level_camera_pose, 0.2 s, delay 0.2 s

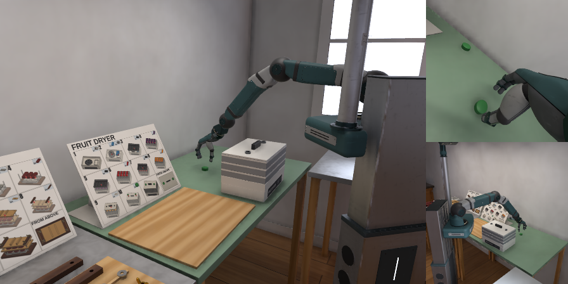R -29 483 1499, -2 100 2, -78 -2 63, 59, tips 15 10 125, 23 83 125, 6 84 126. Base. Camera 548, 1 26 97, 100 -2 0
R493621625498600502422498563059t500500500i500500500m500500500 B500500500

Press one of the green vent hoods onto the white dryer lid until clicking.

R493625624
